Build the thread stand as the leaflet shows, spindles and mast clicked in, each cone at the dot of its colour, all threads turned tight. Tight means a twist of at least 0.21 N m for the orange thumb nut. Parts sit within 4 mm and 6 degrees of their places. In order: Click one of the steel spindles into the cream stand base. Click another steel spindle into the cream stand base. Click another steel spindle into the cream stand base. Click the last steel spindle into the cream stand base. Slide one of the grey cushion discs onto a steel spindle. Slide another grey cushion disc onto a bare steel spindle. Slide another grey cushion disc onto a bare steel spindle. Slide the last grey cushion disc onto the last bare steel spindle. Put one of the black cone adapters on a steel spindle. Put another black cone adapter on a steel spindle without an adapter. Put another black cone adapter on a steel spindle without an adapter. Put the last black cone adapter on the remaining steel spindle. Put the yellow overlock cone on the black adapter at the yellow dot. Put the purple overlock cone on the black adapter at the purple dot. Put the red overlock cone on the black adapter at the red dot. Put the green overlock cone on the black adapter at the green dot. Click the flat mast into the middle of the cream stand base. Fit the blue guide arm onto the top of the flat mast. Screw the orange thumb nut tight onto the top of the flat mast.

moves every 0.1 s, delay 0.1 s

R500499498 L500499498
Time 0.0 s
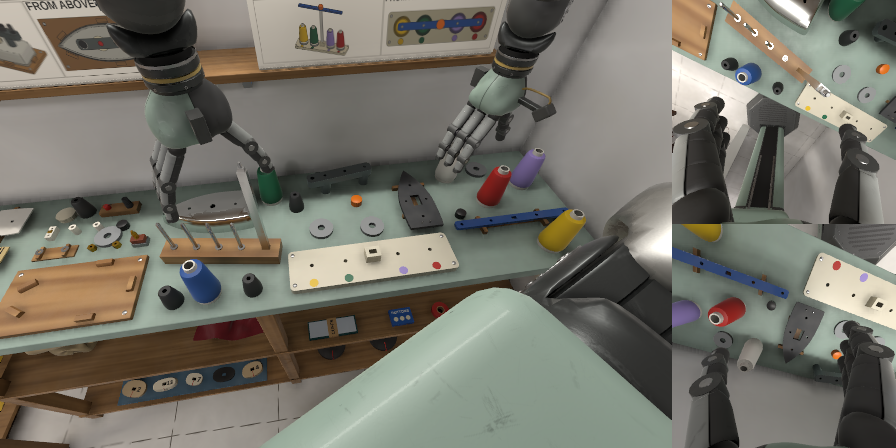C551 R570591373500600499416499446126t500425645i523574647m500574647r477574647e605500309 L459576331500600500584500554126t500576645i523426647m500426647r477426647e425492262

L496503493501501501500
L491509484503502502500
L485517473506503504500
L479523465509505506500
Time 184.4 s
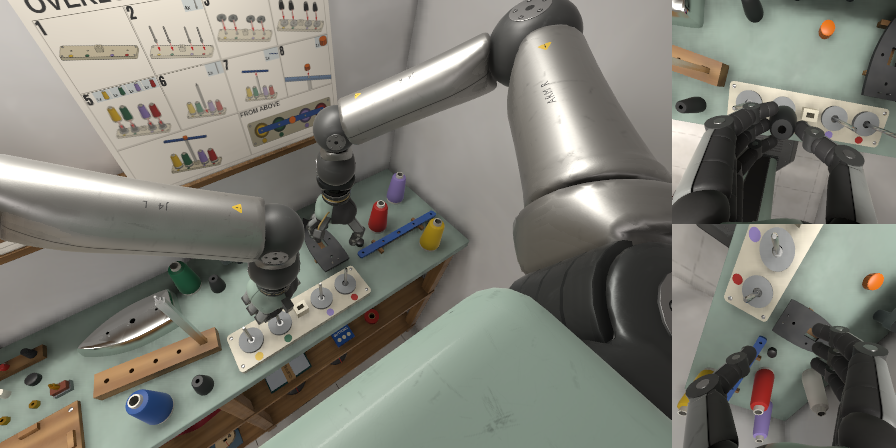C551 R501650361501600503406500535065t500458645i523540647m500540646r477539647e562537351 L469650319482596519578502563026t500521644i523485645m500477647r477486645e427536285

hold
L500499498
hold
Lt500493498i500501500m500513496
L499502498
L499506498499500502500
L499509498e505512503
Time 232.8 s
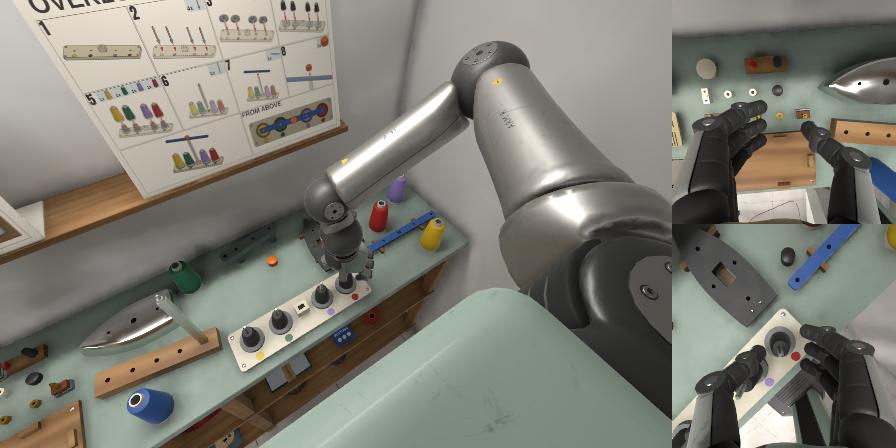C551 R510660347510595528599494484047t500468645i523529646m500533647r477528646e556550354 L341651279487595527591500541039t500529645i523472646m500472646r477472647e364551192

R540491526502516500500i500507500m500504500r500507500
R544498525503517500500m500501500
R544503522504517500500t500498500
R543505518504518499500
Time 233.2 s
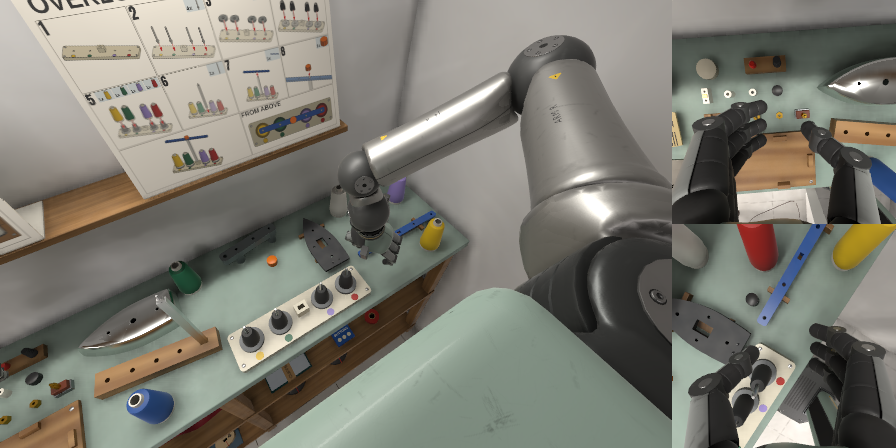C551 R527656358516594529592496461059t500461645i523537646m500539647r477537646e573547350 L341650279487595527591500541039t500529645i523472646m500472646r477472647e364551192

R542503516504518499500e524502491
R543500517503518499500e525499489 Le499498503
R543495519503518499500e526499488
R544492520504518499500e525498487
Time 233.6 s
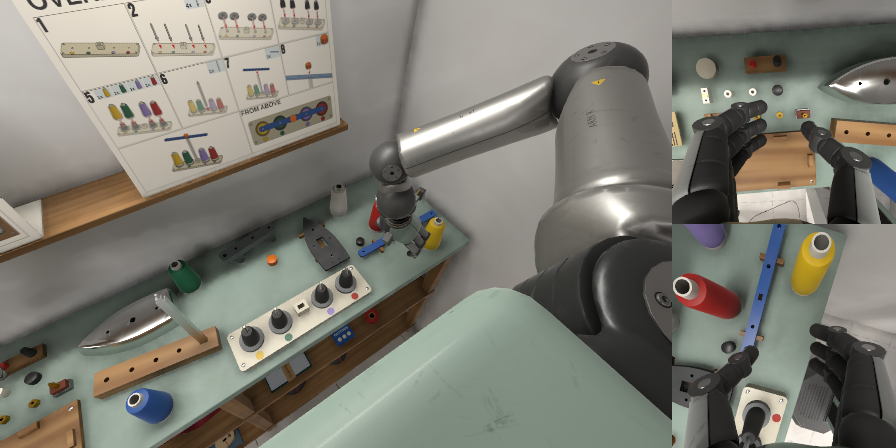C551 R546657366525593527578498437060t500461645i523537646m500539647r477537646e586548346 L341650279487595527591500542039t500529645i523472646m500472646r477472647e364550192

R545490521504517499500
R544488522503515498500
R539488520502513498500
R531490516501509499500
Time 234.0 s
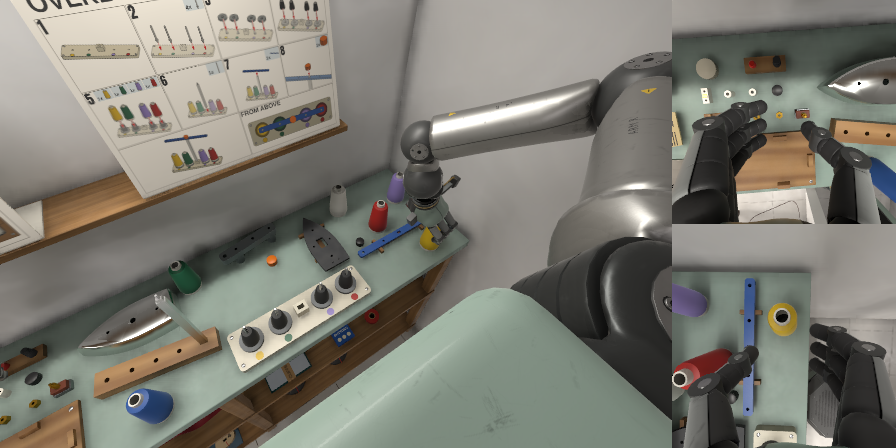C551 R564653375533591525560500420060t500461645i523537646m500539647r477537646e598548339 L341650279487595527591500542039t500529645i523472646m500472646r477472647e363550192

R518494509501505499500
R508498503
R502499501
hold
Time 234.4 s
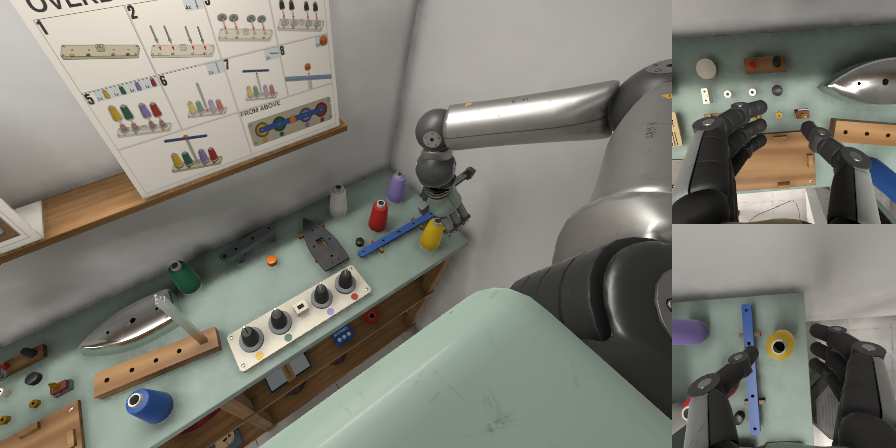C551 R571651379535591523555500416060t500461645i523537646m500539647r477537646e602548336 L341650279487595527591500542039t500529645i523472646m500472646r477472647e363550192

hold
hold
L501499499
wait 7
R499507500
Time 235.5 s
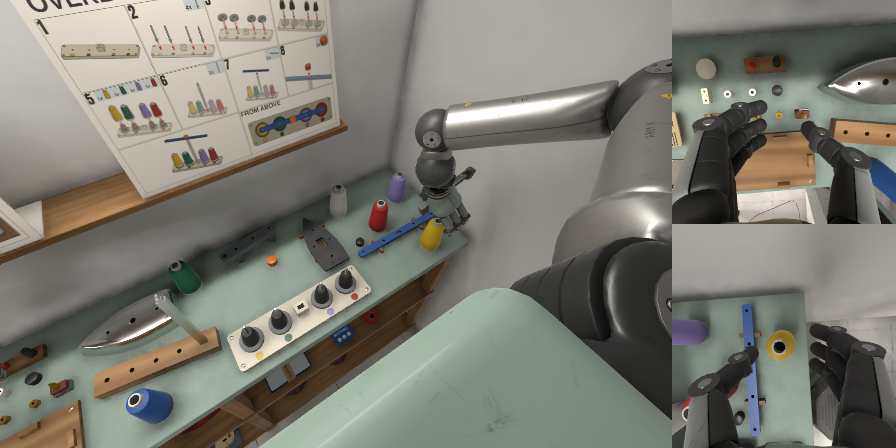C551 R571651379536591523555500416060t500461645i523537646m500539647r477537646e602548336 L341650279487595527591500541039t500529645i523472646m500472646r477472647e364550192

R499515501
R499518501
R499517501t500502500i500498500m500498500r500499500
R500515500t500505500i500495500m500495500r500495500
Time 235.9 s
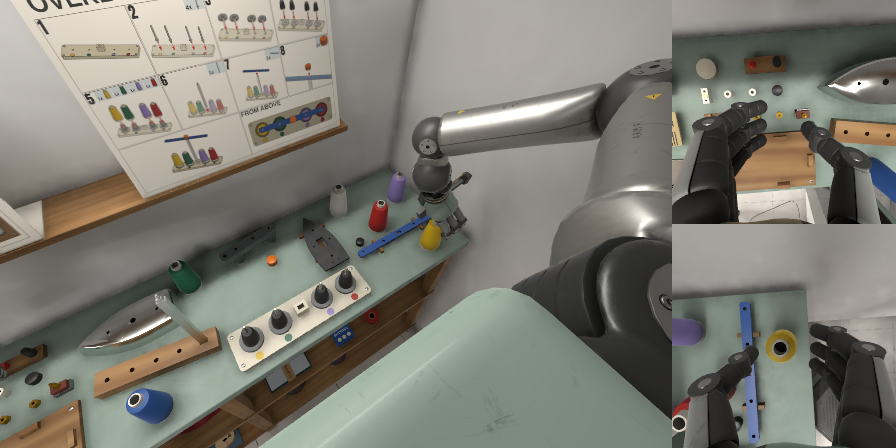C551 R571657380536591523555499416060t500461645i523537646m500538647r477537646e599550338 L341650279487595527591500542039t500529645i523472646m500472646r477472647e364550192

R500514499e498511502
R501513499t500505500i500495500m500495500r500495500e499510502
R502512499t500505500i500495500m500495500r500495500
R500506500t500505500i500495500m500495500
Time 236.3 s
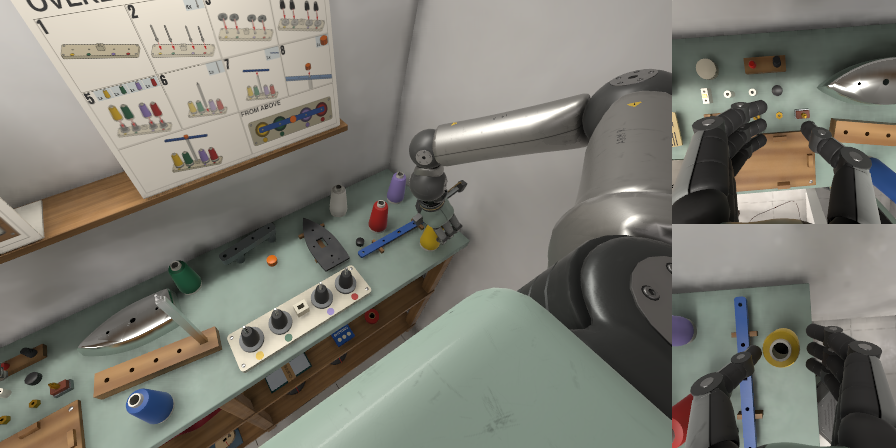C551 R571663380536591523555500416052t500465645i523533646m500534647r477533646e598553339 L341650279487595527591500541039t500529645i523472646m500472646r477472647e364550192

R500502499t500499500i500495500m500495500r500495500
Rt500499500i500495500m500495500r500496500
Rt500498500i500495500m500495500r500496500
Ri500495500m500495500r500496500
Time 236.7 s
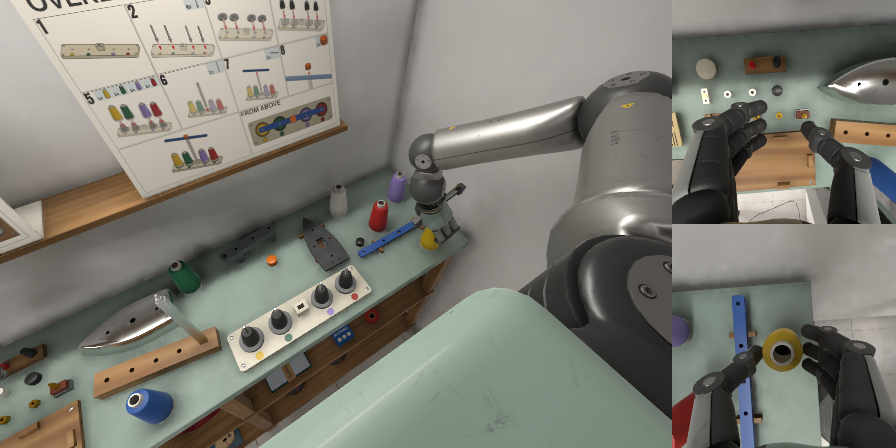C551 R570665380536591523555500416044t500466645i523527646m500528647r477528646e597553339 L341650279487595527591500542039t500529645i523472646m500472646r477472647e364550192

Ri500495500m500499500r500496500
Ri500495500r500496500
Ri500495500r500496500
Ri500495500r500496500
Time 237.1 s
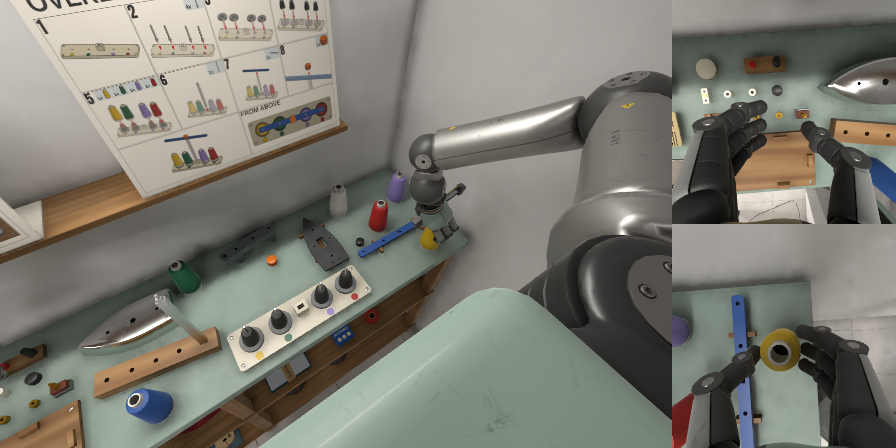C551 R570665380535591523555500416044t500465645i523521646m500527647r477523646e597553339 L341650279487595527591500541039t500529645i523472646m500472646r477472647e364550192

Ri500495500r500496500
Ri500498500r500496501
Ri500501500r500496501
Ri500501500r500495500
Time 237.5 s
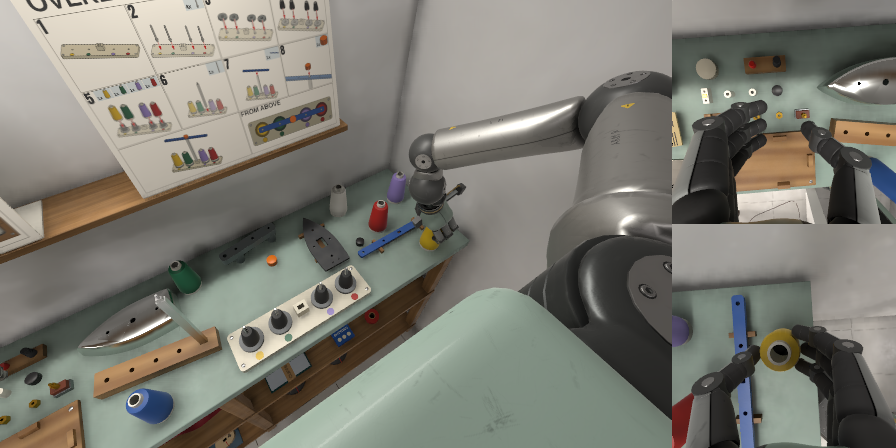C551 R570665380535591523555500416044t500465645i523518647m500527647r477519646e597553339 L341650279487595527591500542039t500529645i523472646m500472646r477472647e364550192

Ri500499500m500499500r500499500
Rt500505499i500496499m500497499r500498499
Rt500508499i500495499m500496499r500497499
Rt500507499i500496499
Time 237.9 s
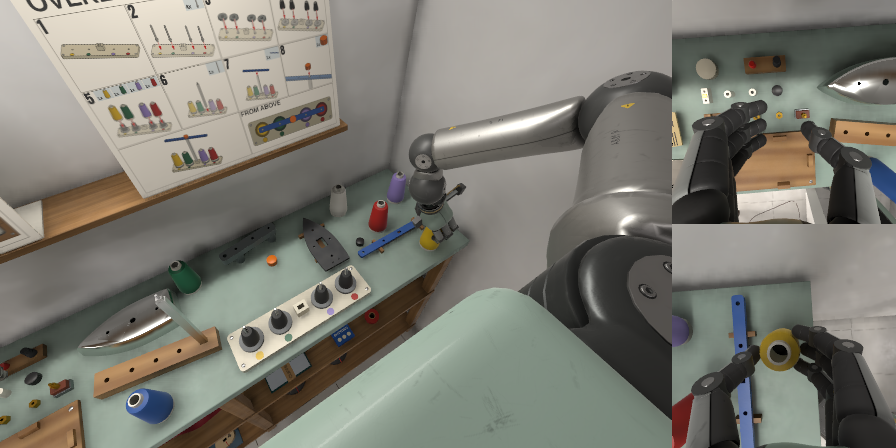C551 R570665380535591523555500416042t500466645i523517647m500525647r477517647e597553339 L341650279487595527591500542039t500529645i523472646m500472646r477472647e364550192

Rt500507499r500496499
R500498499t500507498r500496498
R500492499t500508498i500496498m500496499r500495498
R498485499
R487479497500496501500t500508499i500496499m500495499
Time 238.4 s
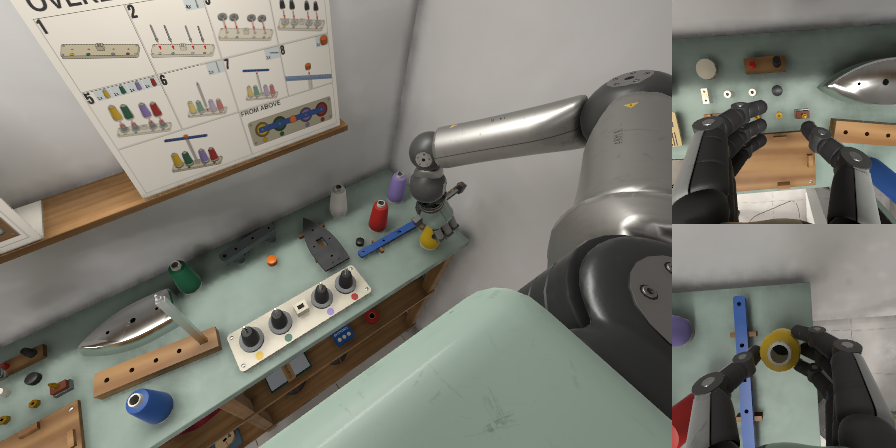C551 R570663380535591523555500416041t500466645i523517646m500525646r477517647e598553339 L341650279487595527591500541039t500529645i523472646m500472646r477472647e364550192

R474475495500492502500t500509498
R463475492499490503500t500510498i500495499r500494498
R456476491498488505500m500495499
R455478490497486507500
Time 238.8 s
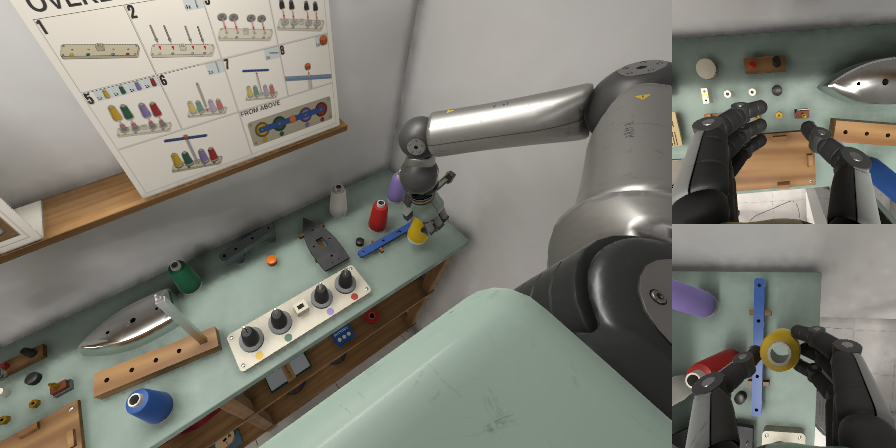C551 R555652377527592526566502425041t500466645i523517647m500525646r477517647e597550340 L341650279487595527591500542039t500529645i523472646m500472646r477472647e364550192

R454479490497485509500
R456481490498485510500e496491502
R459483490499485510500
R459484490499484510500
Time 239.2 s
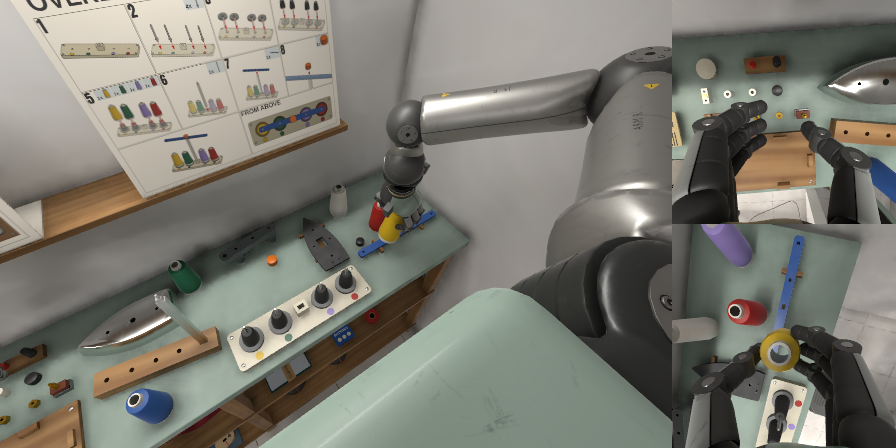C551 R538644374511595528579509440041t500466645i523517647m500525646r477517647e596547340 L341650279487595527591500541039t500529645i523472646m500472646r477472647e364550192

R460485489499484510500
R460485489501485509500
R460486488502484509500
R459487486502484508500
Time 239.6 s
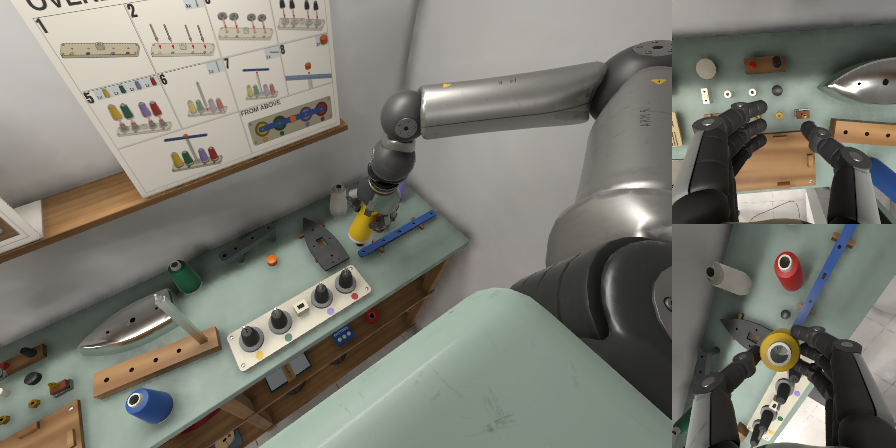C551 R520638369491595528589520460041t500466645i523517647m500525646r477517647e595545340 L341650279487595527591500542039t500529645i523472646m500472646r477472647e364550192

R458486484503483506500e486494508
R458487482505483504500e479491511
R460489481506484503500
R461491478506484501500
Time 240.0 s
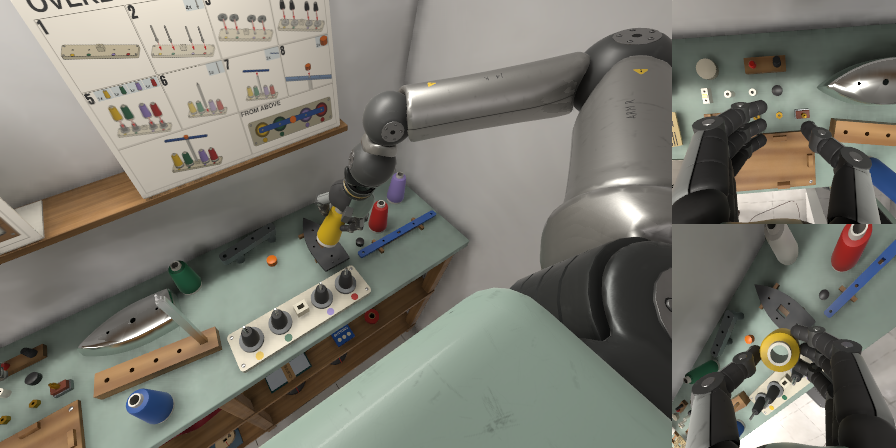C551 R501633362477593530595529485041t500466645i523517647m500525646r477517647e589543343 L341650279487595527591500541039t500529645i523472646m500472646r477472647e364550192

R461491475507483499500
R463493473507483497500
R466495471507484496500e450489513
R467497468507484495500e442487510
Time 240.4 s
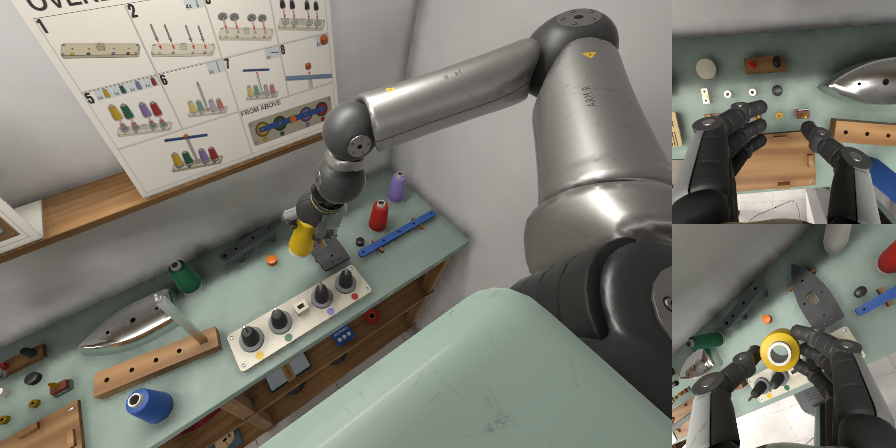C551 R485630352471590532596526511041t500466645i523517647m500525646r477517647e574540349 L341650279487595527591500542039t500529645i523472646m500472646r477472647e364550192

R469498466507485494500
R471500464506485493500
R472501463506485492500e431485495
R472503461506485492500e426481487
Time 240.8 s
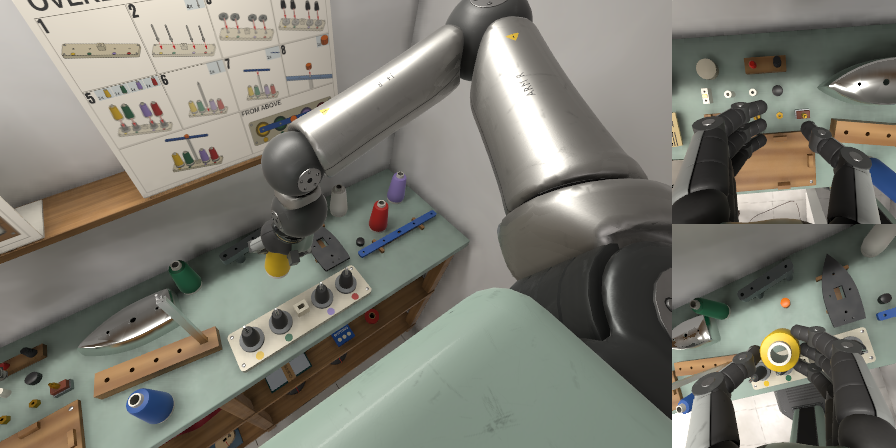C551 R471630337472590535592515536041t500466645i523517647m500525646r477517647e548535352 L341650279487595527591500542039t500529645i523472646m500472646r477472647e364550192

R472503458505485492500e425477477
R473505456504486493500e431481472
R475507456503487495500e440492471
R480508461502489497500e454498475
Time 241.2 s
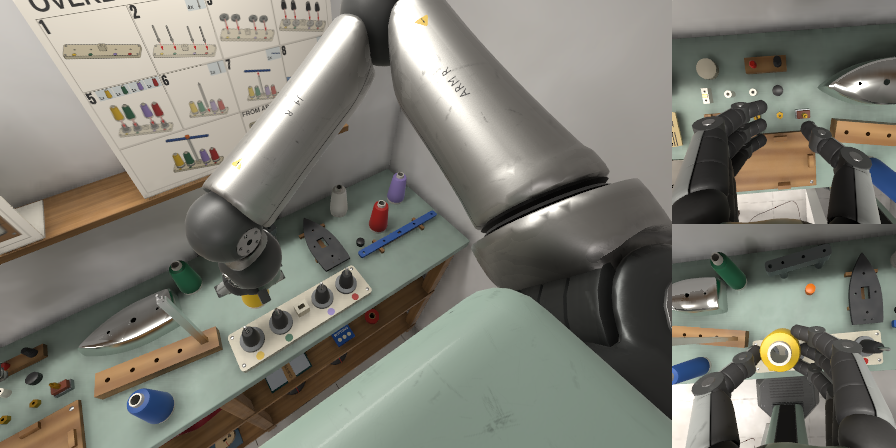C551 R459632319475590536583501555041t500466645i523517647m500525646r477517647e516527343 L341650279487595527591500542039t500529645i523472646m500472646r477472647e364550192

R486507470501492498500e465493476
R493505483500496499500e480495485
R498503493499498500500e493499494
Re499501500
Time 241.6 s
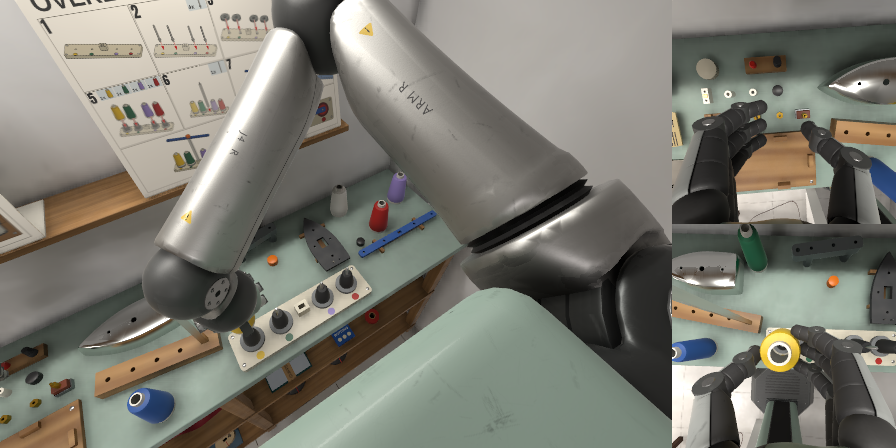C551 R453636308474590534577498563041t500466645i523517647m500525646r477517647e500524333 L341650279487595527591500542039t500529645i523472646m500472646r477472647e364550193

R501500500
hold
hold
hold
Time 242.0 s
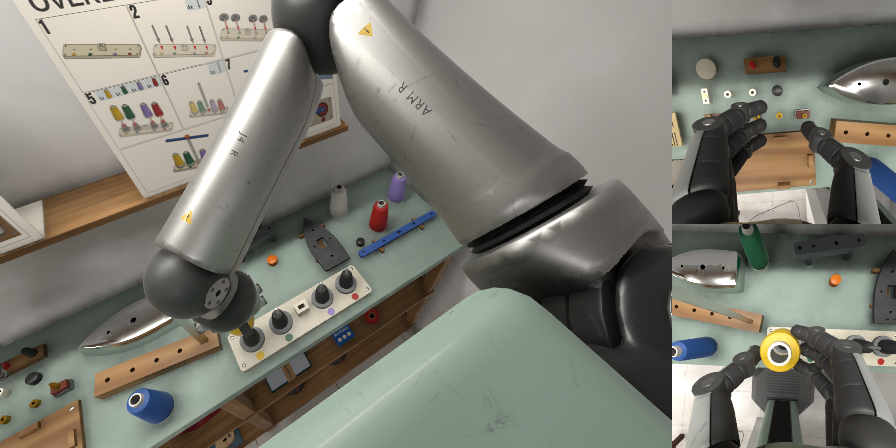C551 R453636308474591533577499564041t500466645i523517647m500525646r477517647e500524333 L341650279487595527591500541039t500529645i523472646m500472646r477472647e364550193

hold
hold
R503499500
hold
hold
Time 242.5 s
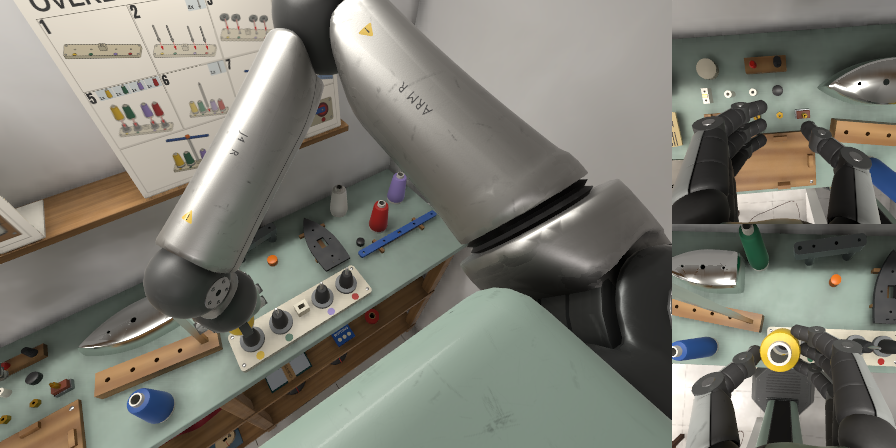C551 R453636308474591533577499564041t500466645i523517647m500525646r477517647e500524333 L341650279487595527591500542039t500529645i523472646m500472646r477472647e364550193

hold
R503503500501500500500
R504507499
R504509499
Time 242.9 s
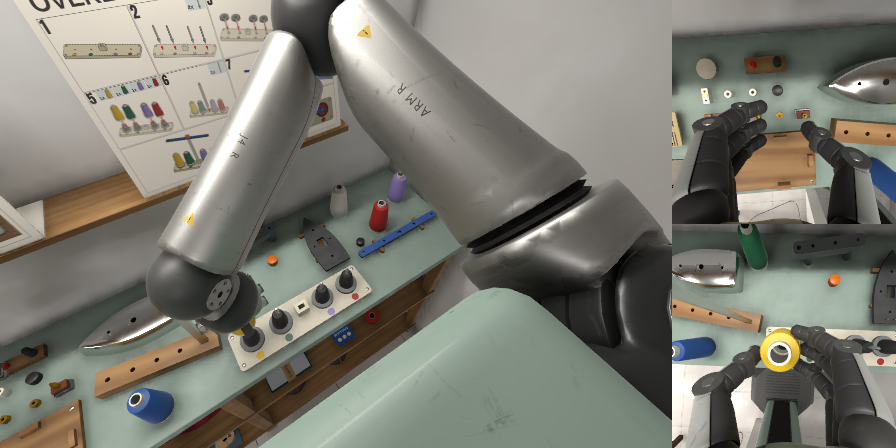C551 R454637308474590534577498564041t500466645i523517647m500525646r477517647e499526333 L341650279487595527591500541039t500529645i523472646m500472646r477472647e364550193

R503509499500500499500
R502509500
R502510499
R502513499
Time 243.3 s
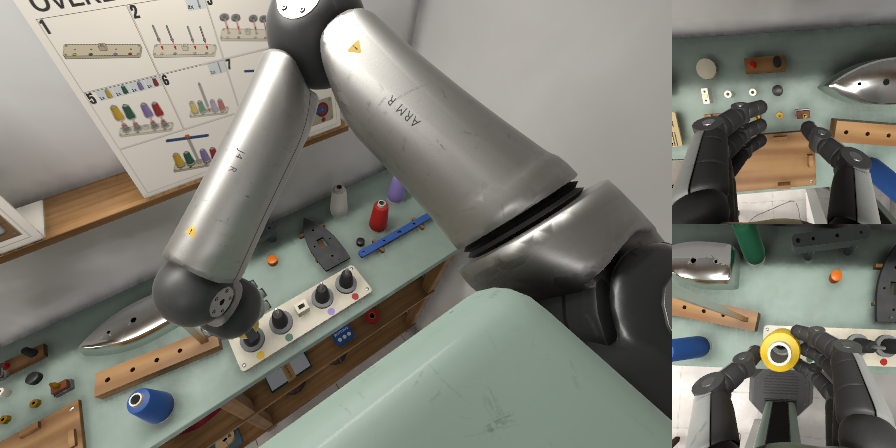C551 R454641308475591534577497564041t500466645i523517647m500525646r477517647e498528333 L341650279487595527591500542039t500529645i523472646m500472646r477472647e364550193

R502516500
R502518500
R502518499
R501518499
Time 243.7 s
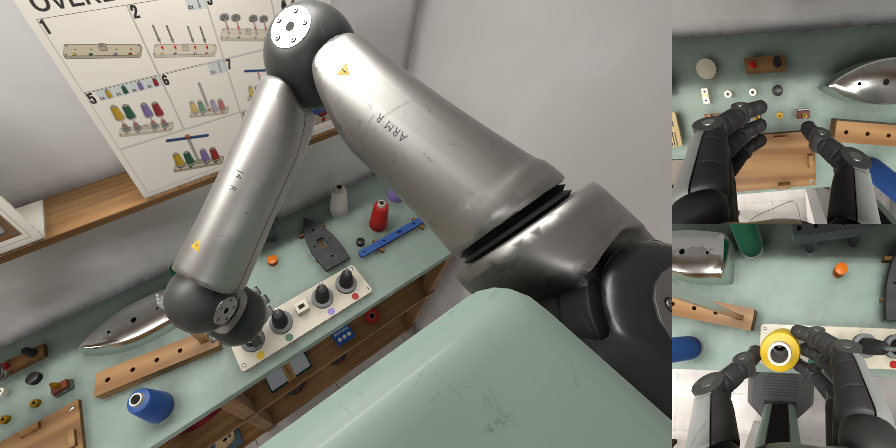C551 R455649308475591534577497563041t500466645i523517647m500525646r477517647e496534333 L341650279487595527591500541039t500529645i523472646m500472646r477472647e364550193

R502517500
R502514499
R502511499
R501508500
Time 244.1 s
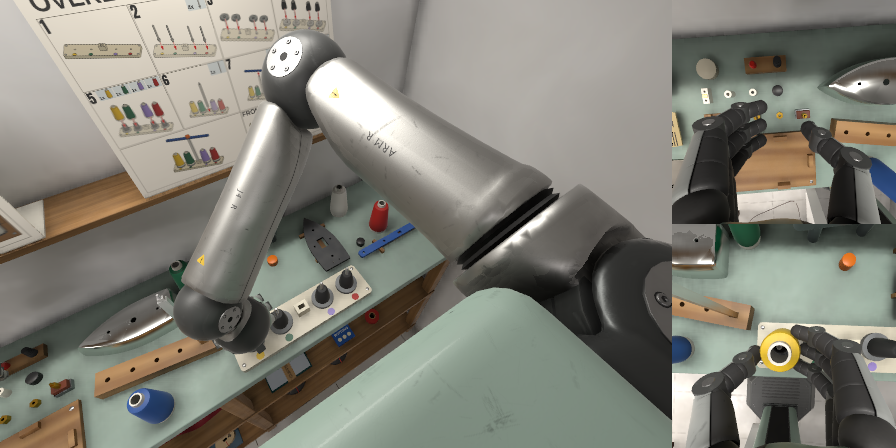C551 R455656308475591534577497563041t500466645i523517647m500525646r477517647e495540333 L341650279487595527591500541039t500529645i523472646m500472646r477472647e364550193

R501507500
hold
hold
R502499500
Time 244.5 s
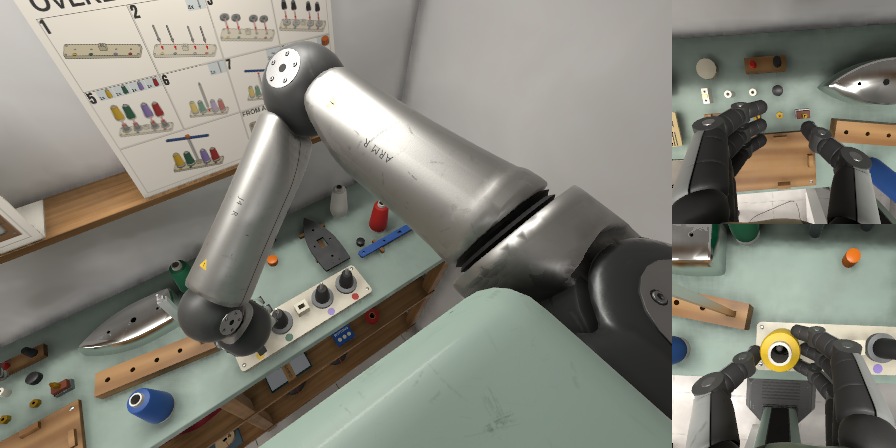C551 R455659308475591534577498564041t500466645i523517647m500525646r477517647e494543333 L341650279487595527591500542039t500529645i523472646m500472646r477472647e364550193

hold
Rt500508499i500496499m500496499r500496499
Rt500503500i500499500m500499500r500499500
Rt500499500i500501500m500501500r500501500
hold
Rt500499500i500501500m500501500r500501500
Rt500499500i500501500m500501500r500501500
R501497499t500499500i500501500m500502500r500502500
R501487499t500495500i500506500m500505500r500505500
R501476499t500492500i500512500m500509500r500512500
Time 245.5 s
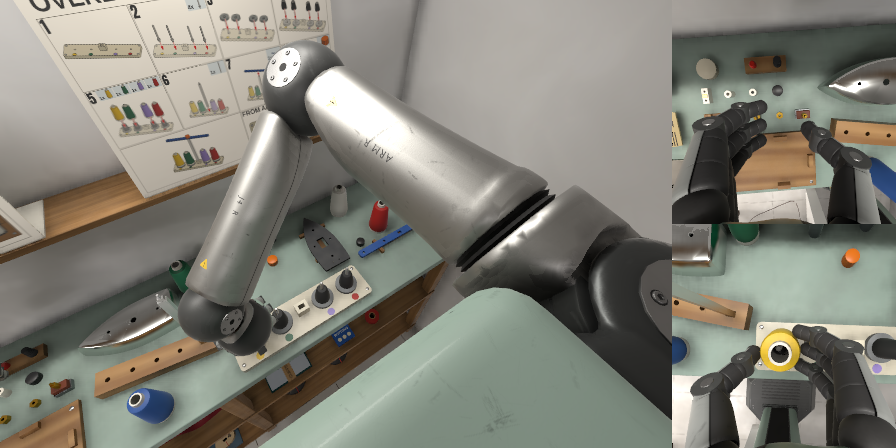C551 R455658308475591534577498563045t500464645i523519647m500527647r477519647e494543333 L341650279487595527591500541039t500529645i523472646m500472646r477472647e364550193

R502470500t500491500i500516500m500510500r500516500
R502466501500502500500t500494500i500515500r500515500
R504458505500504500500t500498500
R506451509500505501500e520460502
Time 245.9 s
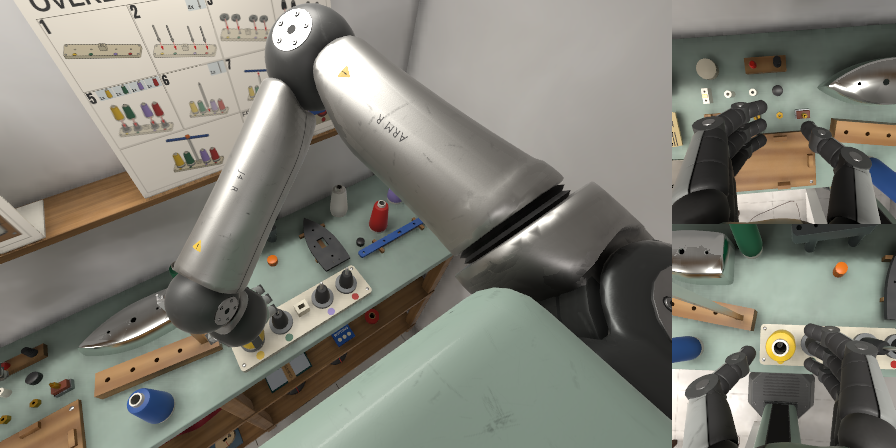C551 R455646308475591534578498563062t500457645i523533647m500537647r477533647e497533334 L341650279487595527591500541039t500529645i523472646m500472646r477472647e364550193

R511451516500506501500t500502500
R517455523500507500500t500503500
R523462530499507500500t500503500
R528470536499508500500t500503500
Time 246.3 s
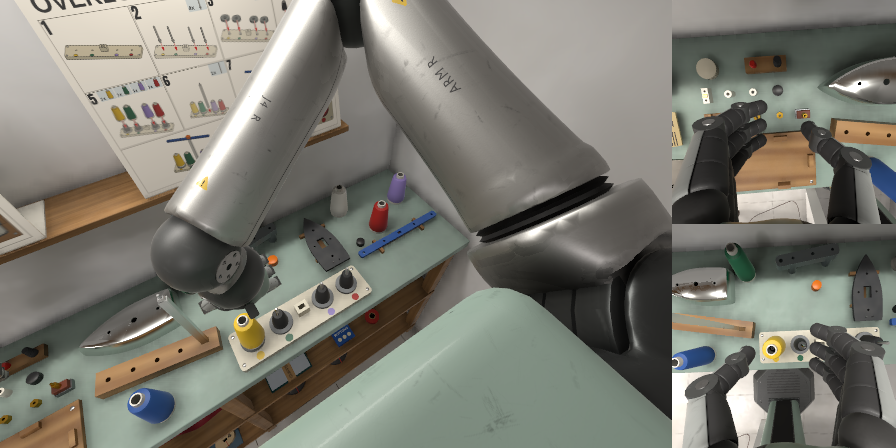C551 R459626315477590537583498556063t500457645i523538647m500538647r477538647e509517336 L341651279487595527591500541039t500529645i523472646m500472646r477472647e364550193

R533481539500508500500
R535490540500508500500
R536498539500509500500e548503511
R538503540501509500500
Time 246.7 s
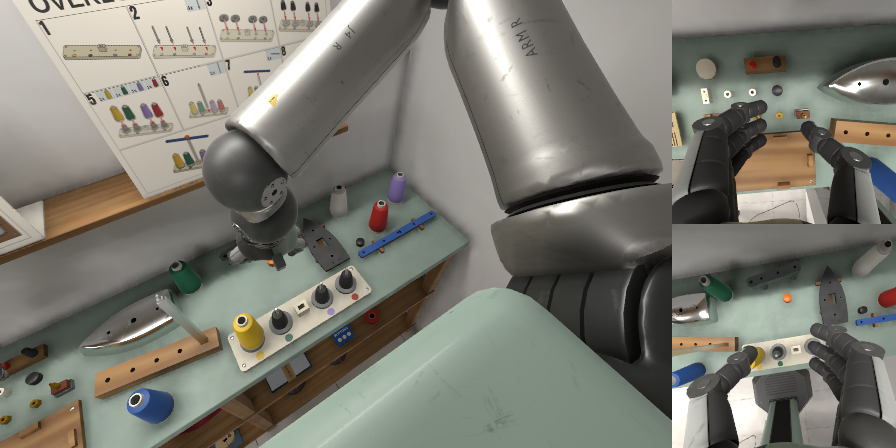C551 R472617332481591538589499546061t500459645i523538647m500538647r477538647e533513343 L341650279487595527591500541039t500529645i523472646m500472646r477472647e364550193

R538506539501509500500
R539509539500509500500
R538512539500509500500
R537513538500510500500e540517502
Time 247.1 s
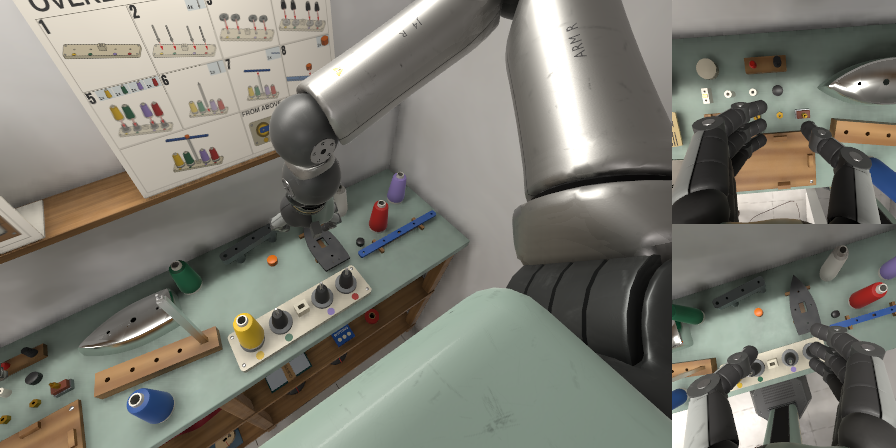C551 R489620351487591540595499532061t500460645i523538647m500538647r477538647e560519347 L341650279487595527591500541039t500529645i523472646m500472646r477472647e364550192

R537514538500510500500e536515499
R536514538501509500500e537523499
R535514538501509500500e537528498
R536515538500509500500e534530496
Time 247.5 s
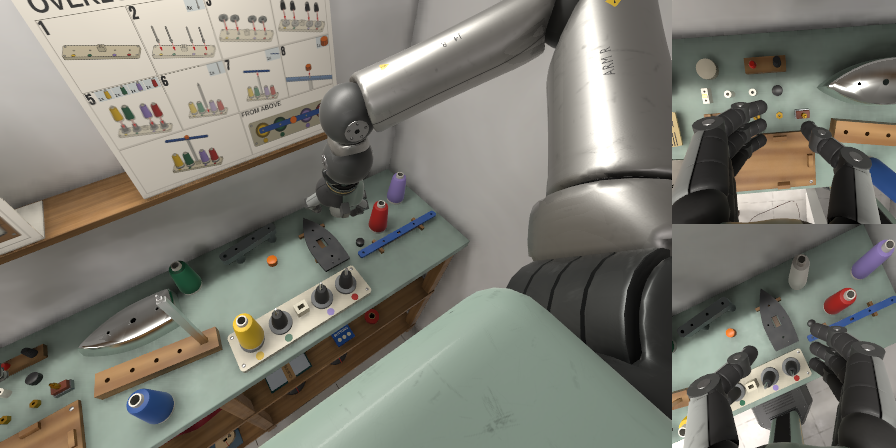C551 R503626366492591542598499520061t500460645i523538647m500538647r477538647e572526347 L341650279487595527591500541039t500529645i523472646m500472646r477472647e364550192

R536515539500509500500e529528495
R535515539501509500500e525522494
R535515540501509500500e521522494
R534515539501509500500
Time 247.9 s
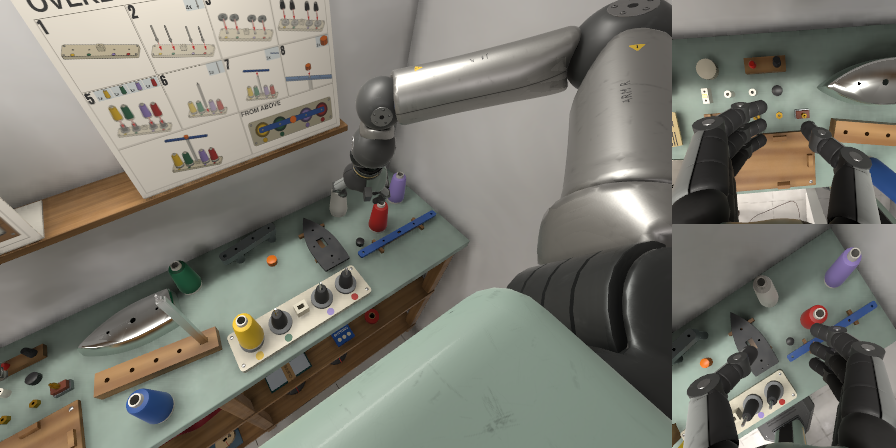C551 R518633383498591542600499506061t500460645i523538647m500538647r477538647e586537344 L341650279487595527591500541039t500529645i523472646m500472646r477472647e364550192

R534515539501508500500
R534514540501508501500
R533514540500508501500e504514499
R533515539500507500500
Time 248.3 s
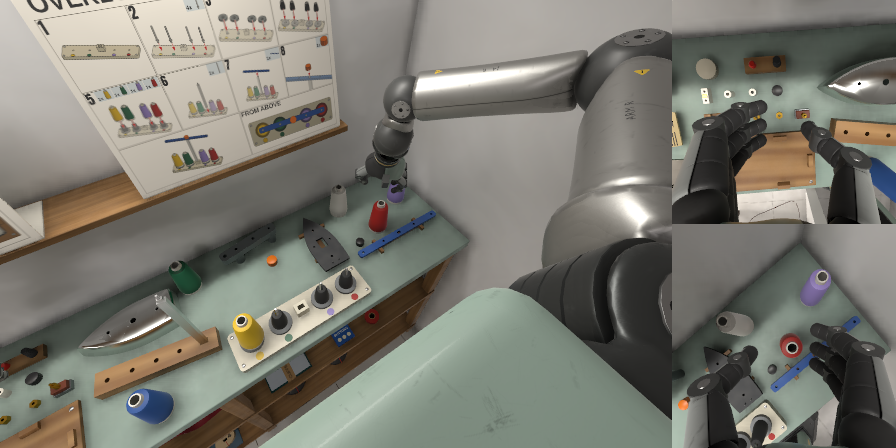C551 R532640401503591542600500493061t500460645i523538647m500538647r477538647e592544342 L341650279487595527591500541039t500529645i523472646m500472646r477472647e364550192

R534516540501506500500
R532515539501506500500
R527513533501505500500
R521511526501504500500
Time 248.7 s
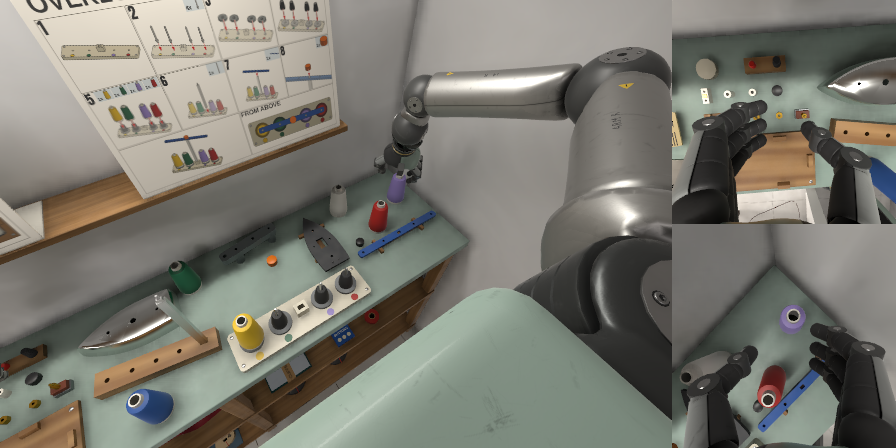C551 R548648421507591541598500482061t500460645i523538647m500538647r477538647e589549344 L341650279487595527591500542039t500529645i523472646m500472646r477472647e364550192

R512507515
R506503506
R502501500
hold
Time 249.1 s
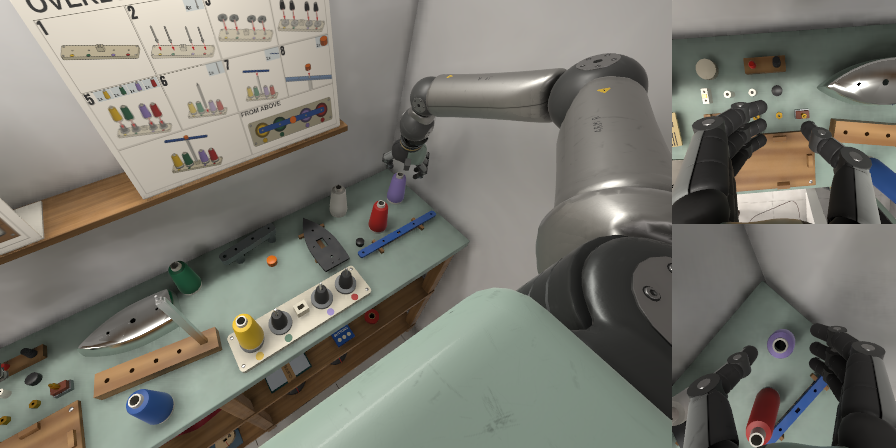C551 R552651427508591541598500480061t500460645i523538647m500538647r477538647e588551344 L341650279487595527591500541039t500529645i523472646m500472646r477472647e364550192

hold
hold
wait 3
R499498498
hold
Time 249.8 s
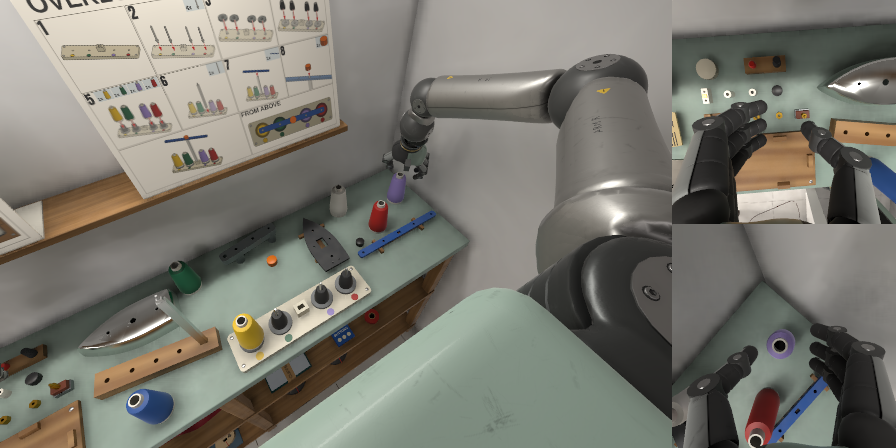C551 R552651427508591541598500480061t500460645i523538647m500538647r477538647e588551345 L341650279487595527591500542039t500529645i523472646m500472646r477472647e364550192

hold
hold
R499507500
R498515500
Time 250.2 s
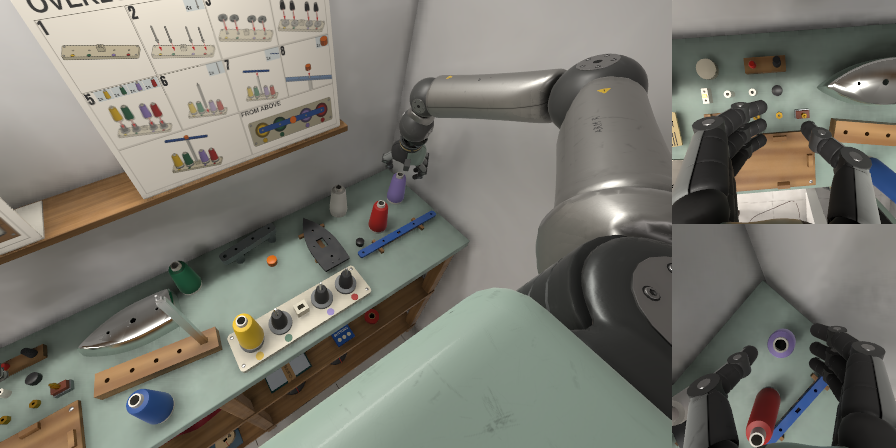C551 R552651427508591542598500480061t500460645i523538647m500538647r477538647e588551345 L341650279487595527591500541039t500529645i523472646m500472646r477472647e364550192

R498518500
R498517500t500502500i500498500m500498500r500498500
R499516499t500505500i500495500m500495500r500495500
R500514499
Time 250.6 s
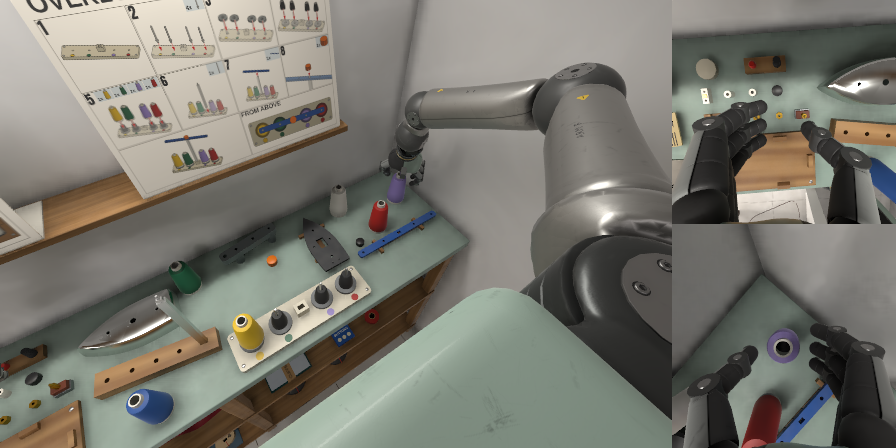C551 R551659427508591541598500480059t500460645i523538647m500537647r477537647e584554346 L341650279487595527591500541039t500529645i523472646m500472646r477472647e364550192

R501513499t500505500i500495500m500495500r500495500
R500511499t500505500i500494500m500495500r500494500
R500507499t500505500i500494500m500495500r500494500
Rt500505500i500494500m500495500r500494500
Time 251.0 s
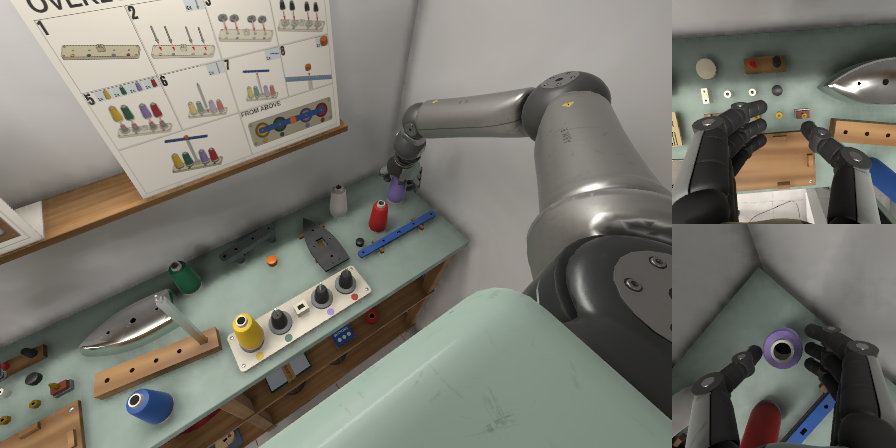C551 R551665427508591541598500480046t500466645i523530647m500531647r477530647e582557347 L341650279487595527591500541039t500529645i523472646m500472646r477472647e364550192

Rt500505500i500494500m500495500r500494500
Rt500505500i500494500m500499500r500494500
Rt500500499i500494500r500494500
Ri500494500r500494500
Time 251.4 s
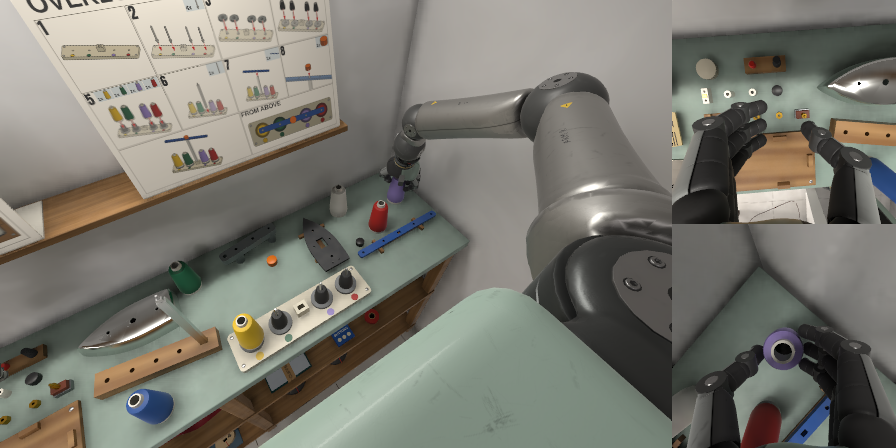C551 R551665427508591541598500480043t500469645i523524647m500530647r477524647e582557347 L341650279487595527591500542039t500529645i523472646m500472646r477472647e364550192

Rt500499500i500494500m500499500r500494500
Ri500493499r500494499
Ri500499499r500494499
Rt500503499i500498499m500498499r500499499
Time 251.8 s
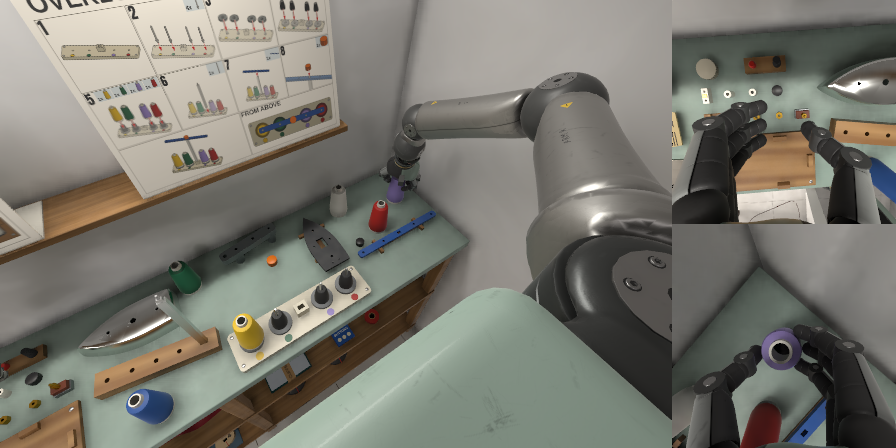C551 R551665427508591541598500480045t500467645i523519647m500529647r477518647e582557347 L341650279487595527591500542039t500529645i523472646m500472646r477472647e364550192

Rt500508498i500497499m500496499r500498499
Rt500511498i500495499m500495499r500497499
Rt500508498m500497499r500497499
hold
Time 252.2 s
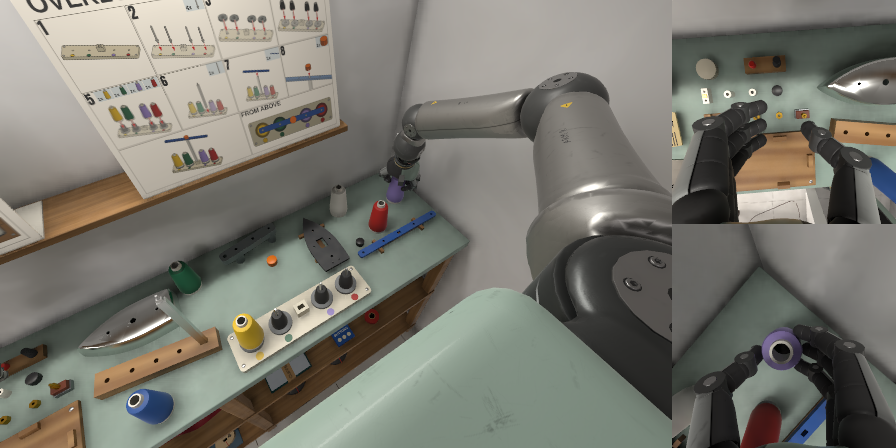C551 R550665427508591541598500480041t500469645i523519647m500528647r477518647e582557347 L341650279487595527591500541039t500529645i523472646m500472646r477472647e364550192

Rr500496499
Rm500496500
hold
Rm500496499
R501498499t500508499
R500491499i500494498m500496499
R500482498500499500500
R498469495500496500500t500509498e509484497
